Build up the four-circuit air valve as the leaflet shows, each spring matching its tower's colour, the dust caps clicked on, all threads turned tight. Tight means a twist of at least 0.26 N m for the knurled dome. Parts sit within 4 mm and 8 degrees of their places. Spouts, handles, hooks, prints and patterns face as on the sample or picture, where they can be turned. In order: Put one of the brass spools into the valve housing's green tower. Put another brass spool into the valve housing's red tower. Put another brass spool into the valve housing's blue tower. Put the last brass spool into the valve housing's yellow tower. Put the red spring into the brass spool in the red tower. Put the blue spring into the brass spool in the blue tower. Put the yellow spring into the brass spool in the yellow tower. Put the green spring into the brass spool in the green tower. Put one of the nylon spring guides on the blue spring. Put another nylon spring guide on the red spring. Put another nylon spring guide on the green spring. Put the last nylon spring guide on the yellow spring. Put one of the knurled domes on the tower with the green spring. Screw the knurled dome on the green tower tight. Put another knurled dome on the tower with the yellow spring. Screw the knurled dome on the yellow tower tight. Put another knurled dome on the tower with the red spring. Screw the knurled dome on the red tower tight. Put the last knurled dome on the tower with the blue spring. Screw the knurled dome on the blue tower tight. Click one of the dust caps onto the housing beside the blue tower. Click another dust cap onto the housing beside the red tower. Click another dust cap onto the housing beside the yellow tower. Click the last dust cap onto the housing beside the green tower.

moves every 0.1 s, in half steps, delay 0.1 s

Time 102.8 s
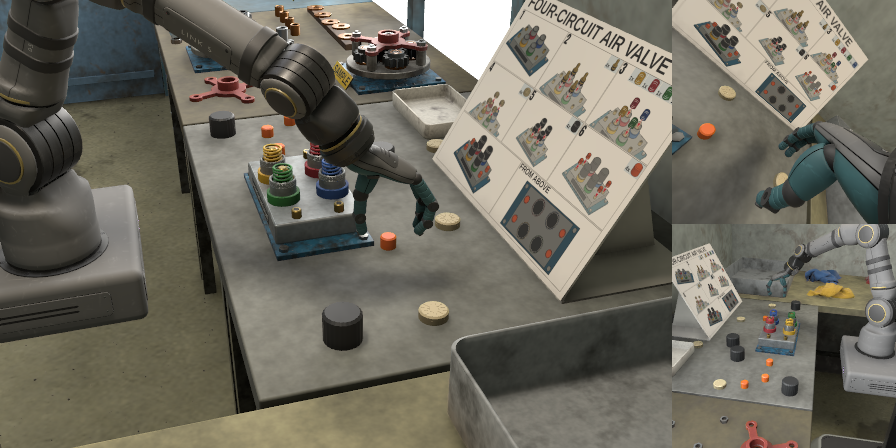C529 R515621453499600500600501507056t512505605i520573605m506573605e420545477

R559556426500496498500
R543560447
R526556470
R513544486
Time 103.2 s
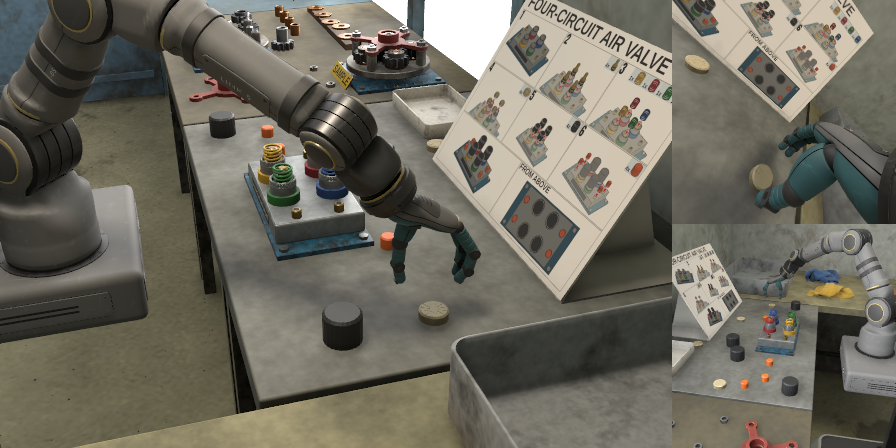C529 R524630441499600501600501509056t512505605i520573605m506573605e433554468

R505528495
hold
hold
R500502500
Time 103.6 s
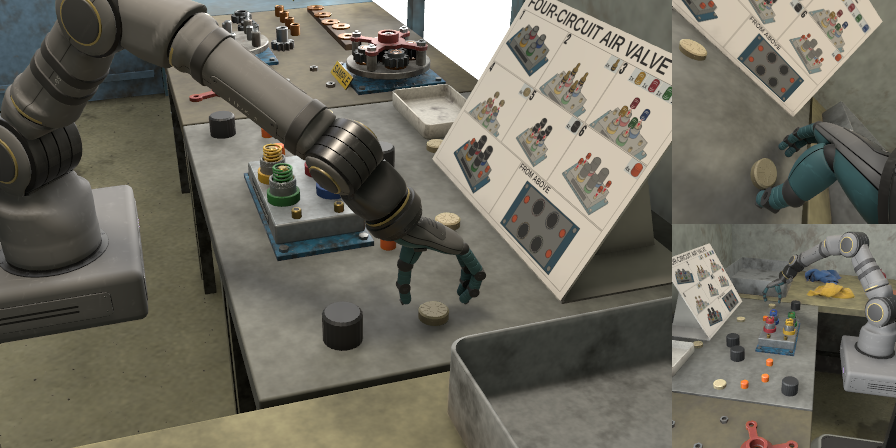C529 R525635439500600501600500509056t512505605i520573605m506573605e435557466

hold
hold
hold
R502508502i500498500m500498500
R501518504t500503500i500495500m500495500
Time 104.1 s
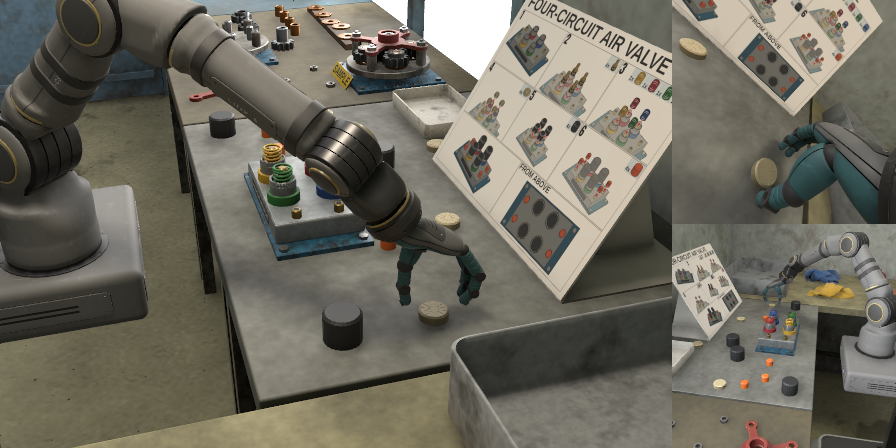C529 R525635439500600501600500509056t512505605i520573605m506573605e435557465

R501526504i500495500
R500528502t500503500i500495500m500495500
R500522500t500503500i500495500m500495500
R500516500t500503500i500495500m500495500
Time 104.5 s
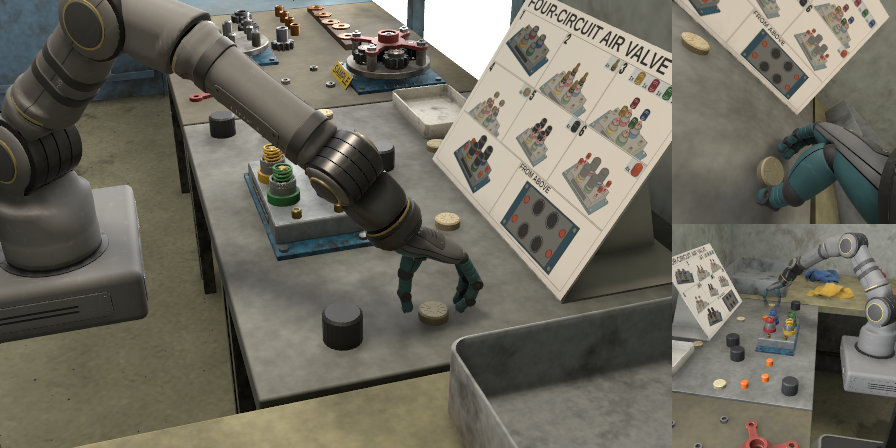C529 R526639440500600501600500509048t512507605i520568605m506568605e436558465

Rt500503500i500495500m500495500
Rt500504500i500495500m500495500
Ri500495500m500495500
Rt500504500i500495500m500495500
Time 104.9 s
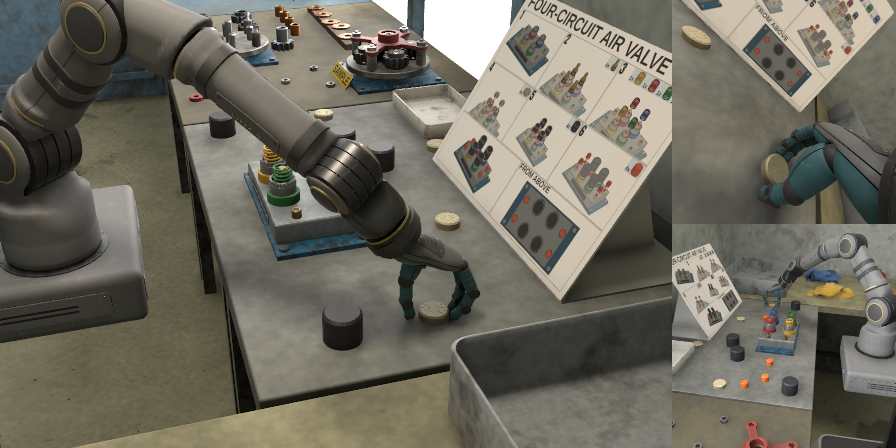C529 R526641440500600501600500509039t512511605i520562605m506562605e437558464

Rt500505500i500495500m500495500
Rt500505500i500495500m500495500
Rt500502500i500499500m500499500
Rt501507499i499498499m500498499
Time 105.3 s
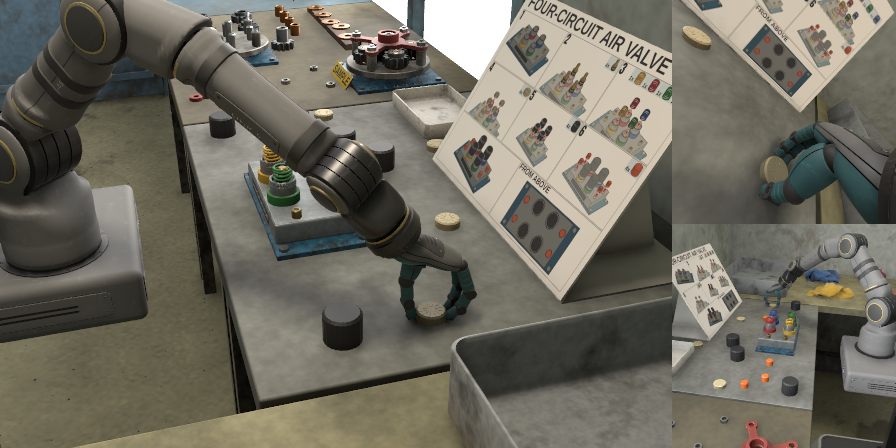C529 R526641440500600501600500509032t512512605i520557606m506557606e437558464

Rt501511498i499496499m500497498
Rt501513498i499495499m499495498
R502496500
R502488502t501512498i499493498m500494498
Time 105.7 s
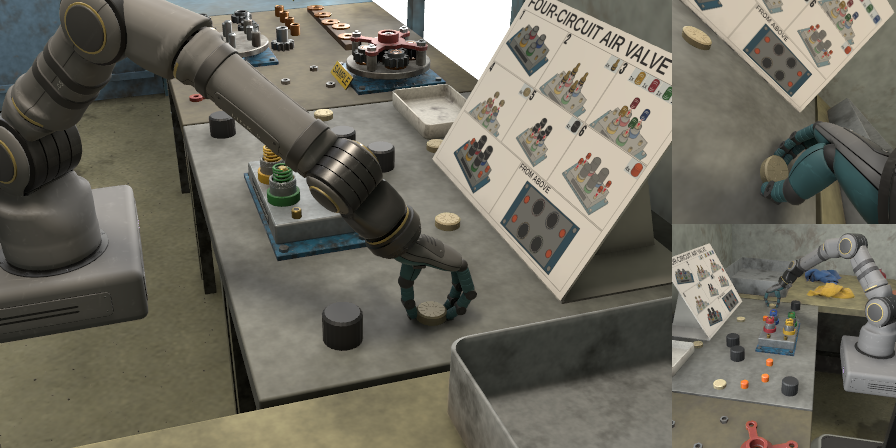C529 R525641440500600501600500509030t513514605i520557605m505557605e437558464

R499468504
R496444511500502500500t500512498
R486426528500504500500
R476416552500506500500
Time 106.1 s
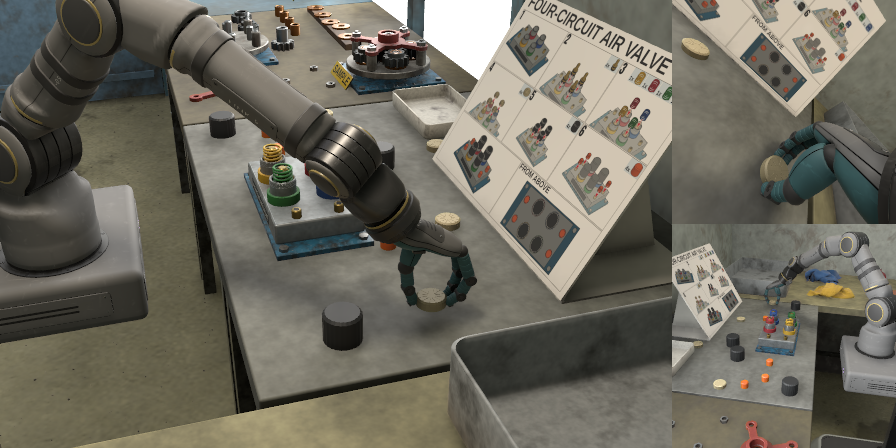C529 R525635441500600501600500508030t513514605i520556605m506557605e435557466

R462420580500506500500
R452434603500508500500
R445450618500508500500
R441464625500508500500
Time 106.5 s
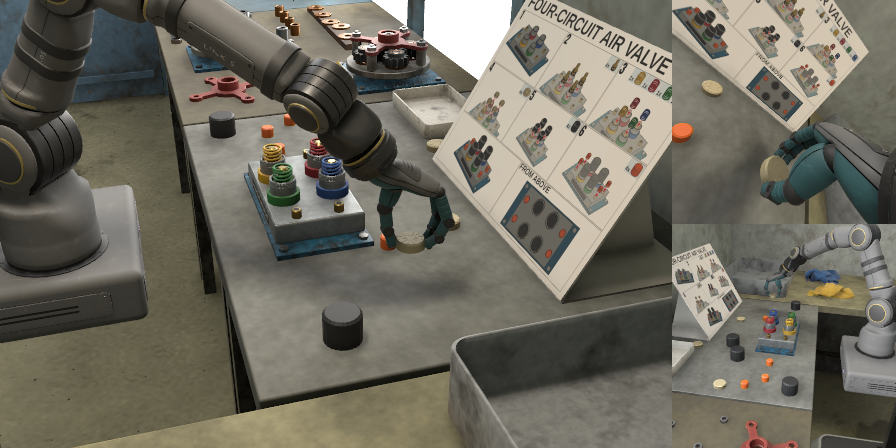C529 R519622455500600500600500504030t512514605i520556605m506557605e426548475

R439472627500508500500
R438476629500508502500
R440478629500508502500
R441478627500508502500
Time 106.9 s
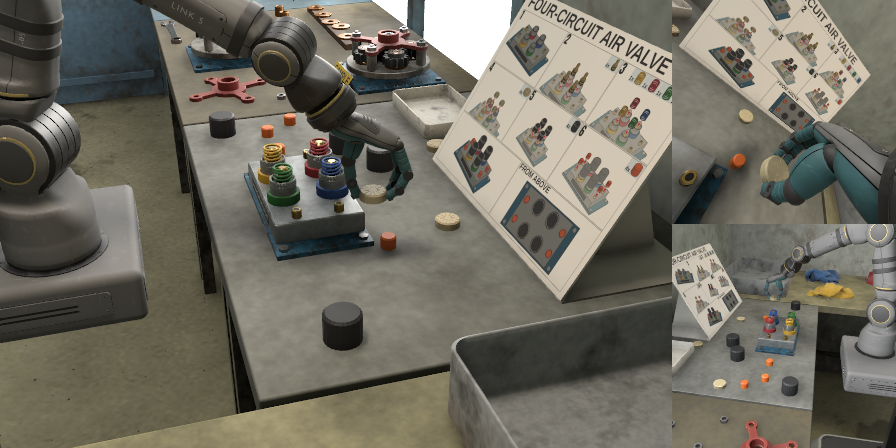C529 R508617476500600500600500499030t512514605i520556605m506557605e412541484

R444482620502508500500
R449486606502508500500
R459492588500508500500
R471500568500508500500
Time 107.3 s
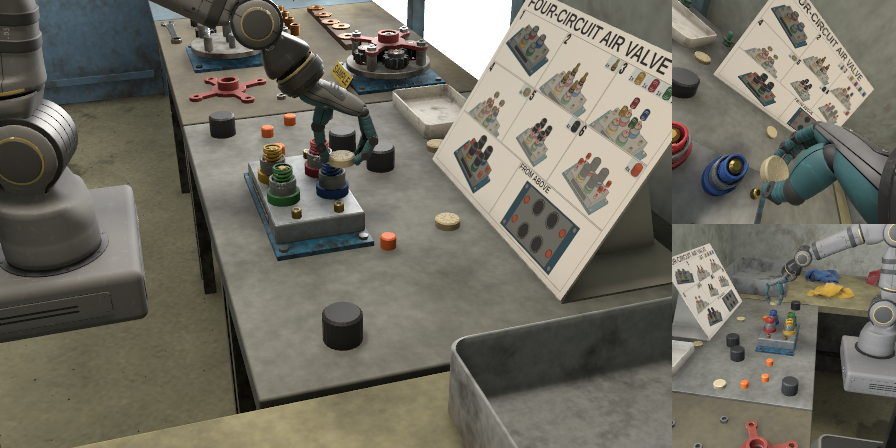C529 R499615496500600500600500495030t512514605i520556605m506557605e400540487

R481506545
R491508525
R496506511
hold
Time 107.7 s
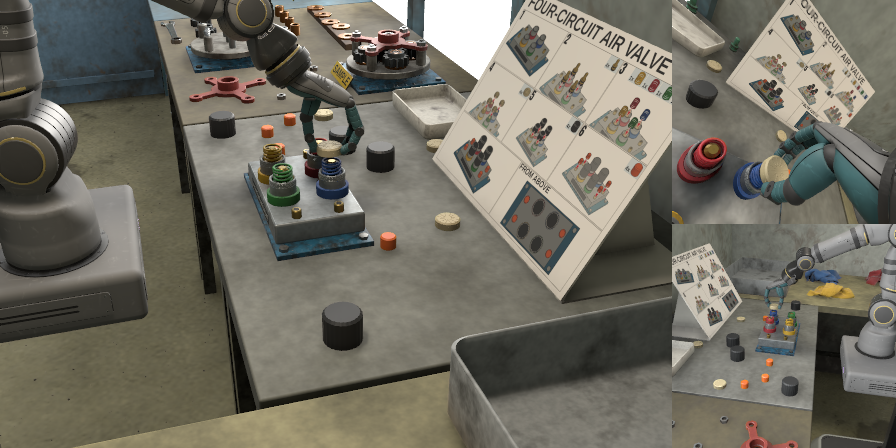C529 R495615504501600499600499492030t512514605i520556605m506557605e398540488

hold
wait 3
R504502499
R507504497
R509508498
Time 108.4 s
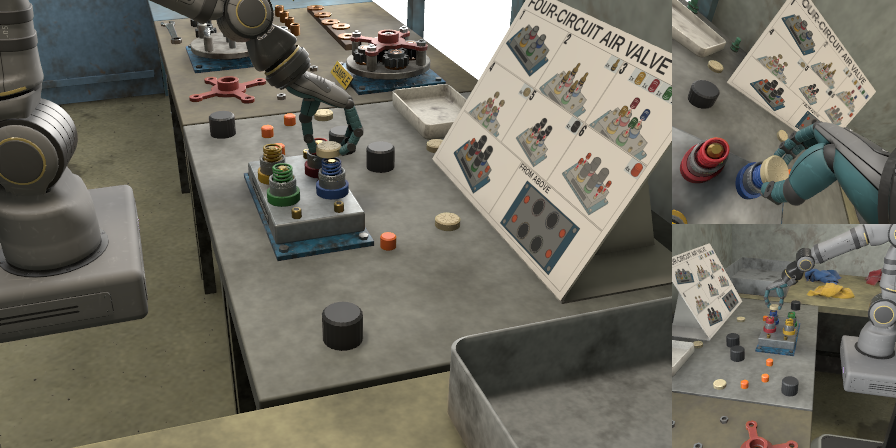C529 R495616504500600500600499492030t512514605i520556605m506557605e398540488

R507510497
R504512499
R502512498
R500514498
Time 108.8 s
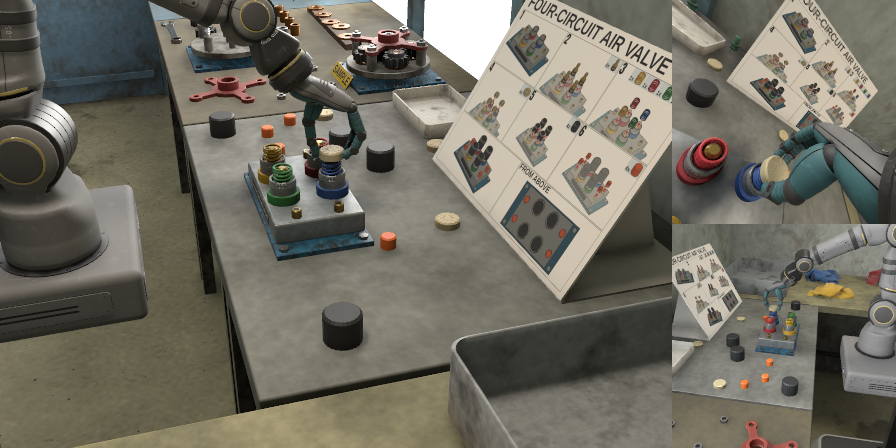C529 R496617504500600500600500492030t512514605i520556605m506557605e399540488

R500514498
R500512500
hold
hold
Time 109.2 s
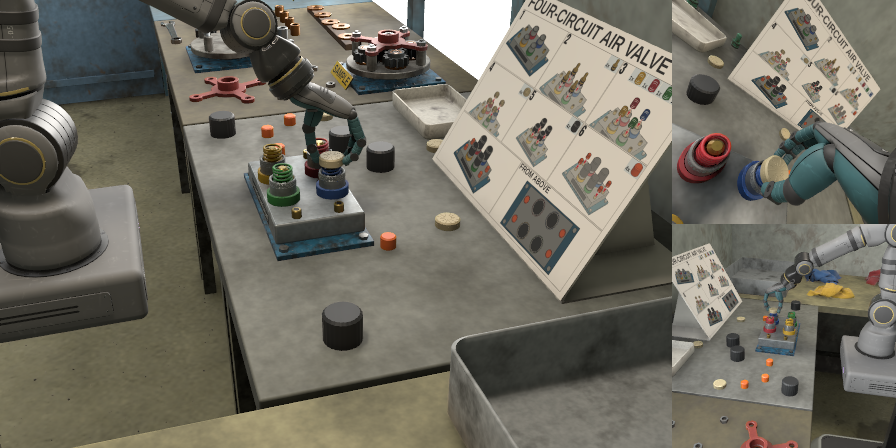C529 R496619504501600500600499492030t512514605i520556605m506557605e400540488

hold
R502502500500498500500t500510499i500496499m500496499
R502500500500496500500t500503500i500499500m500499500
Rt500499500i500501500m500501500
Rt500499500i500501500m500501500
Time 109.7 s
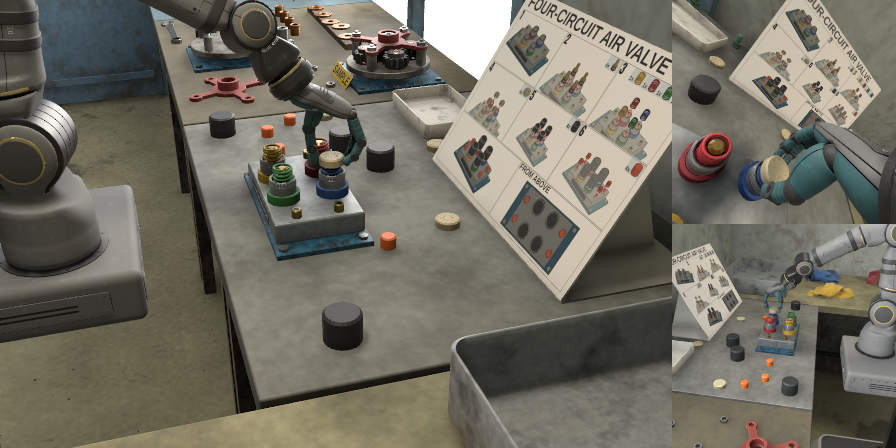C529 R496619504501600500600499493031t512513605i520557605m506557605e400540488

Rt500498500i500502500m500502500
Rt500498500i500503500m500503500
Rt500495500i500507500m500507500
Rt501497500i500508500m500508500
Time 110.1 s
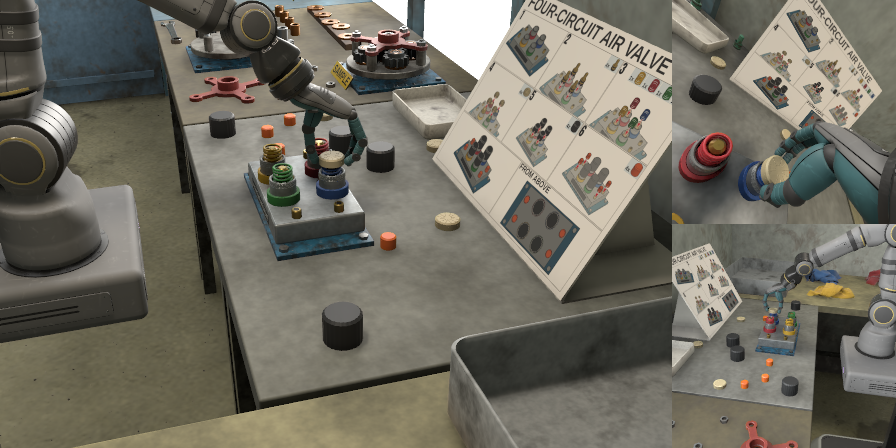C529 R496620504501600500600499494036t512511605i520560605m506560605e400540488

R500496498
R500488498t501495500i500509500m500509500
R504478503t500496500
R512470512t500498500
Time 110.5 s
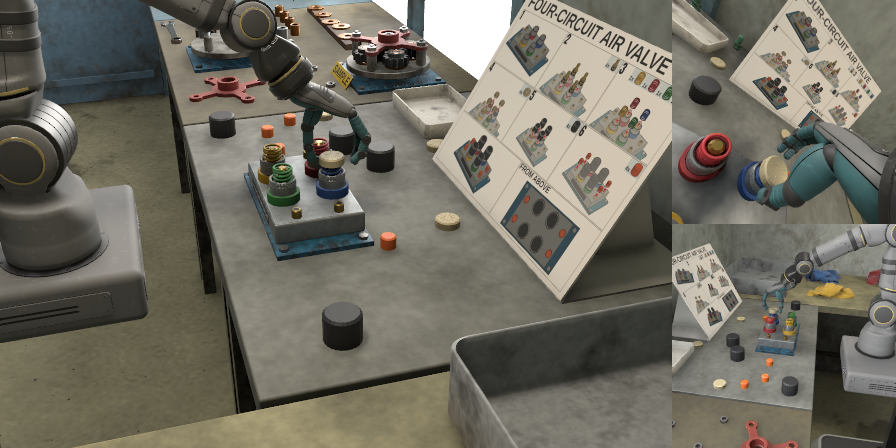C529 R496618504501600500600499494051t513506605i520570605m506570605e400540488

R526470532500498502500
R544478555500496502500
R560492579500492500500
R571504595500488500500
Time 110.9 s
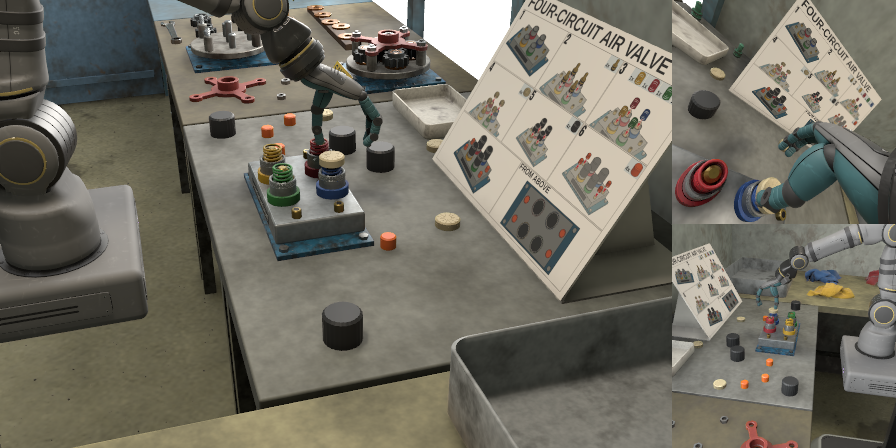C529 R501614510500600500600500495055t512505605i520573605m506573605e402540488

R578510605500486500500
R581514607500484500500
R583516610502484500500e605544528
R583518610502484498500e602554532
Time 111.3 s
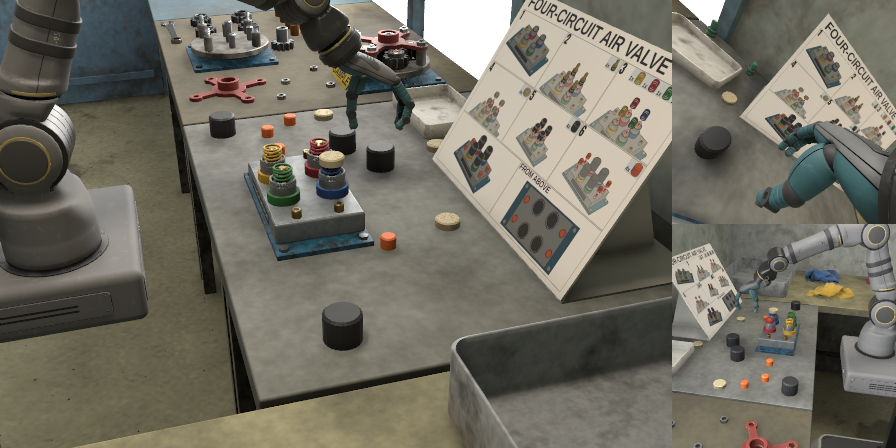C529 R514616528499600499600501503055t512505605i520573605m506573605e418544492

R583518608502484498500
R583520608500484498500
R581528605500484498500
R578540603500482498500
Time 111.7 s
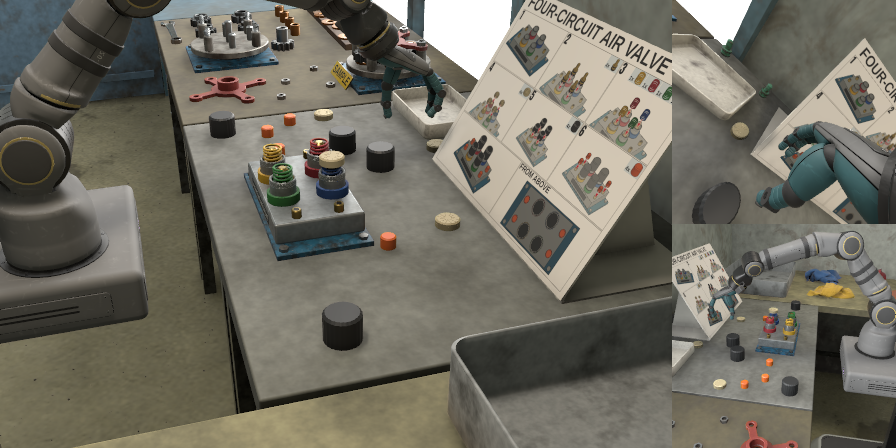C529 R528619546499600499599501512055t512505605i520573605m506573605e435554498

R566552588502482498500
R552564569502484498500
R536566546500486498500
R521558527500488498500
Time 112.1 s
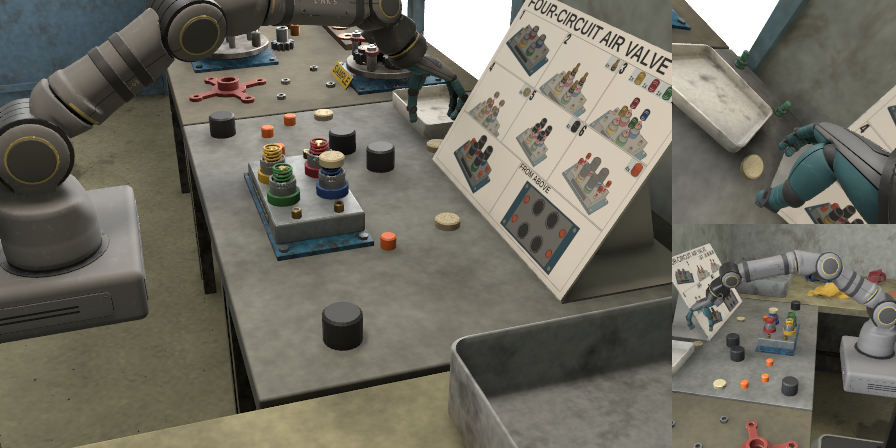C529 R539628561499600500598501522055t513505605i520573605m506573605e448571508

R510542512
R504526503
R500512500500498500500
R500504498
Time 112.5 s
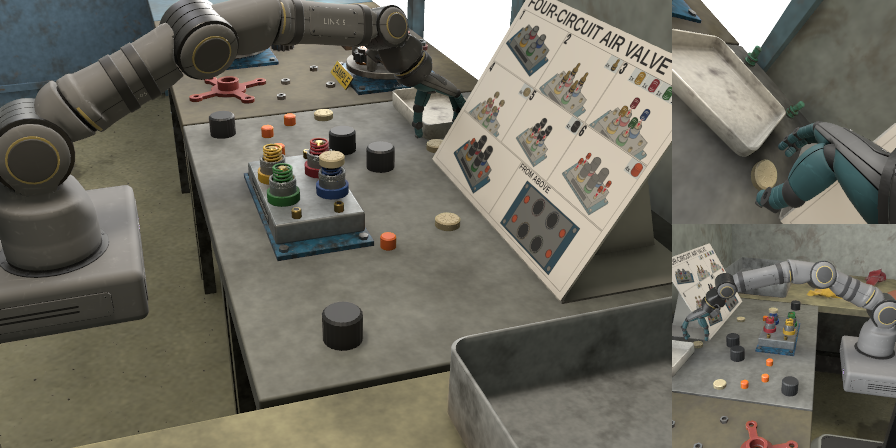C529 R541635563500600500597500526055t513505605i520573605m506573605e451578510

hold
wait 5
R498498498
hold
hold
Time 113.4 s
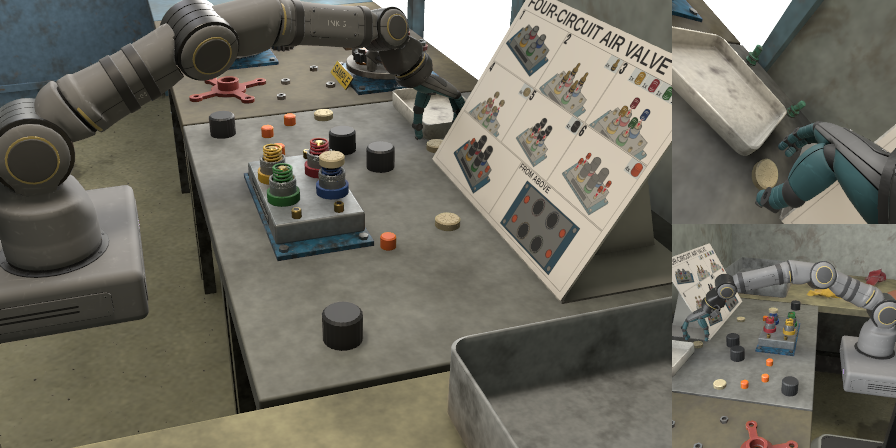C529 R541635563500600499596501526055t513505605i520573605m506573605e451578510

hold
R500508498t500502500i500497500m500497500
R501518496t500504500i500495500m500495500
R501526496i500495500m500495500
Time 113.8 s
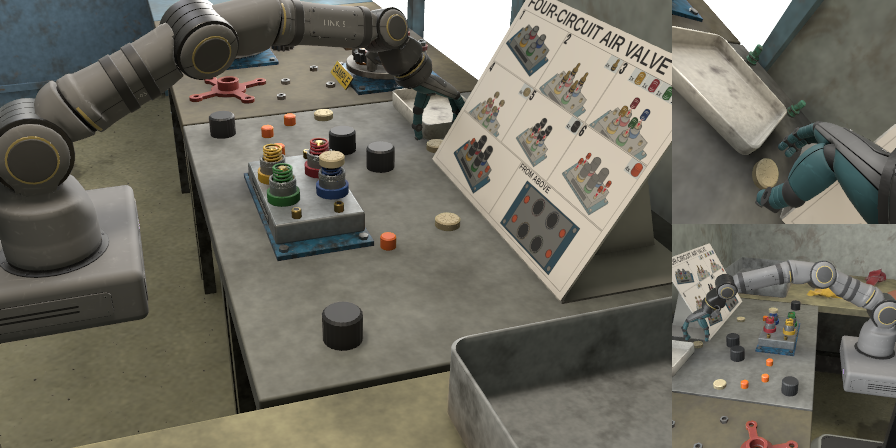C529 R540636563500600499596501526053t513506605i520571605m506572605e451578510

R500526498t500504500i500495500m500495500
R500522498t500503500i500495500m500495500
R500516500t500504500i500495500m500495500
Rt500504500i500495500m500495500
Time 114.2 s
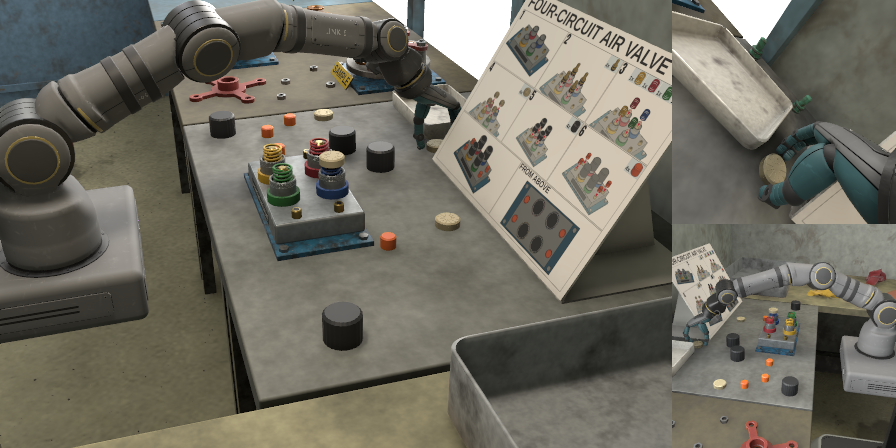C529 R540640563499600499596501526042t513510605i520565605m506565605e452579510

Rt500504500i500495500m500495500
Rt500504500i500495500m500495500
Rt500505500i500494500m500495500
Rt500500499i500494500m500495500
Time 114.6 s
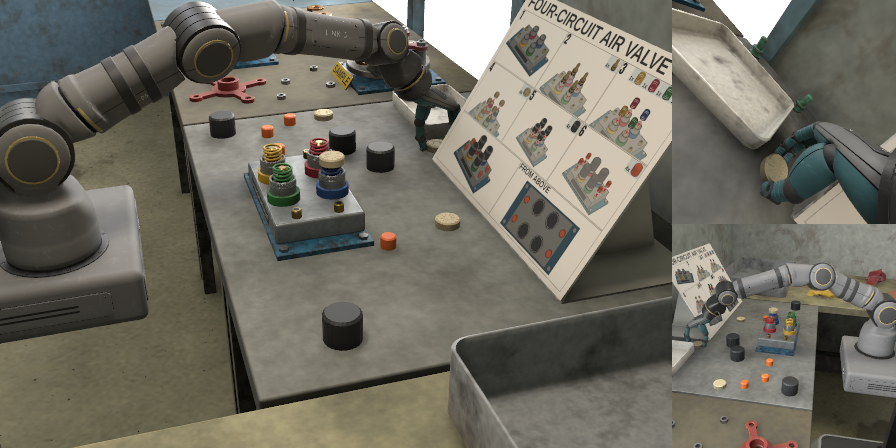C529 R541641563500600499596500526033t513514605i520560606m506560605e452579510

Rt500503499i500498499m500499499
Rt500508499i499498499m500498499
Rt501513498i499497499m499497499
Rt501513498i499495499m499495499
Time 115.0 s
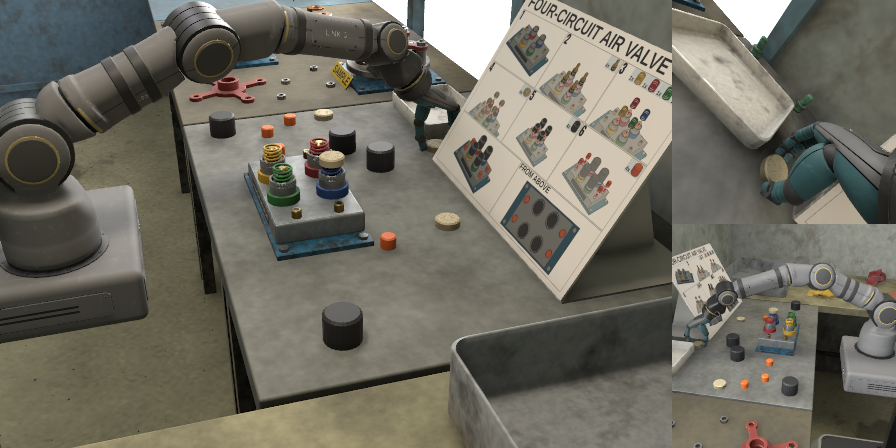C529 R541641563500600499596501526031t512515604i520559605m506559605e452579510

hold
R500496498i499494499m500494498
R500488498
R497470495
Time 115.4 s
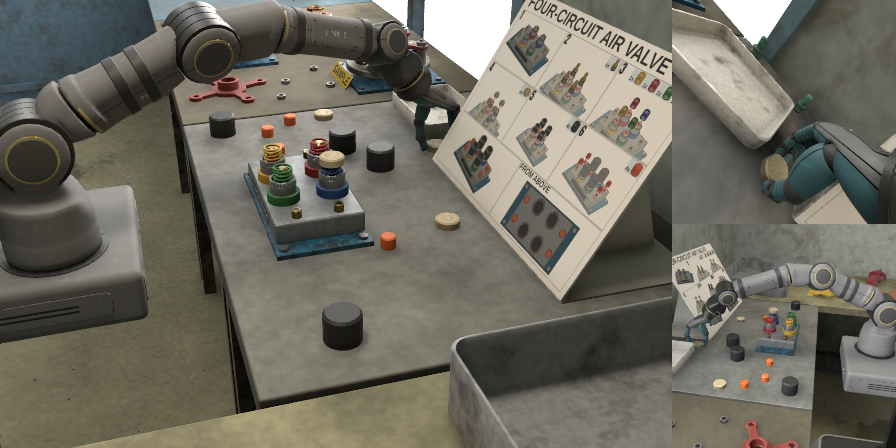C529 R540641563499600499596501526030t513516604i520559605m505558605e452579510

R493448493500504500500
R479430482500508500500
R462418466500512500500
R440418450500516500500
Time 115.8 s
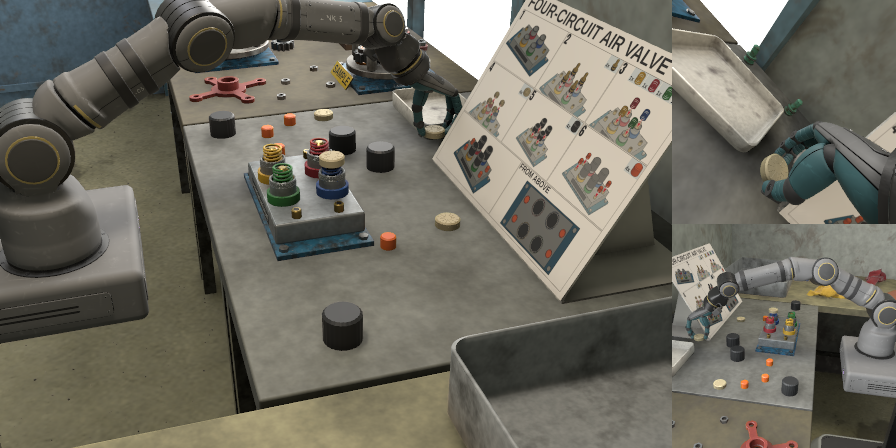C529 R539632561500600499597500524030t513516604i520559605m505558605e450575509

R422430432500518500500
R409446421500518500500
R401462414500518500500
R397472411500518500500
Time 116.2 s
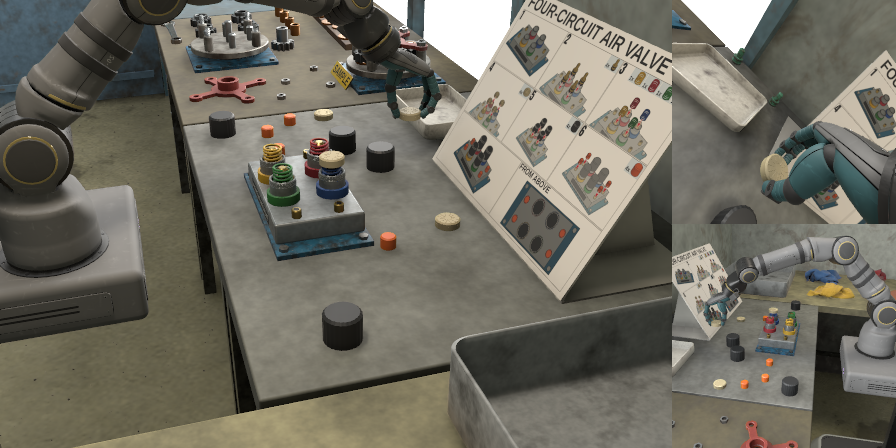C529 R526621551500600500599500514030t513516604i520559605m505558605e438557503

R397476411500518502500
R397478411500516502500
R399478413500516502500
R406482419500518502500
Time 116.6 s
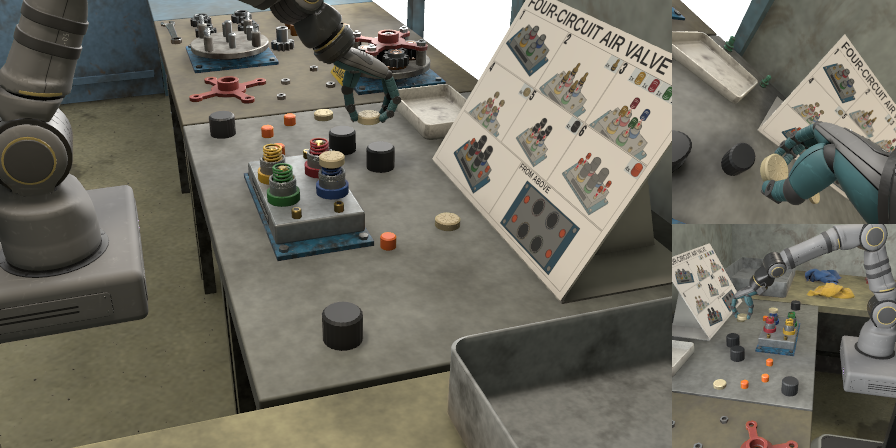C529 R508617536501600500600499504030t513516604i520559605m505558605e420545495

R414488428500518502500
R430494442500516502500
R448500455500512502500
R467504469500510502500
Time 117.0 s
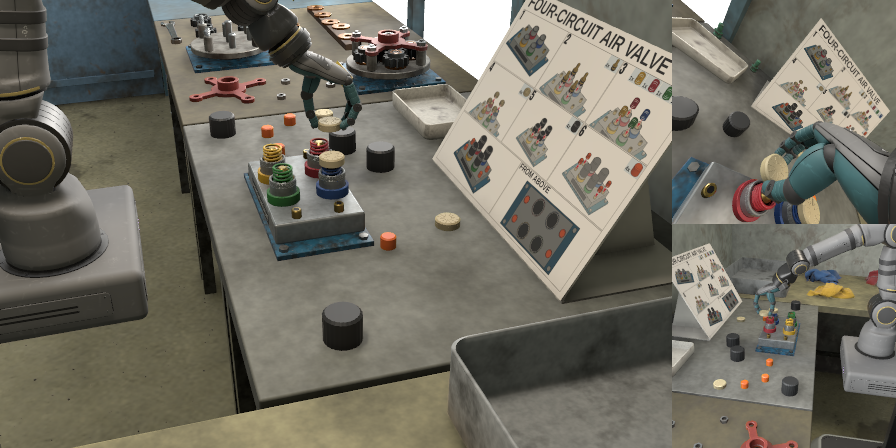C529 R494614524501600500600499495030t513516604i520559605m505558605e403540490

R483508482
hold
hold
hold
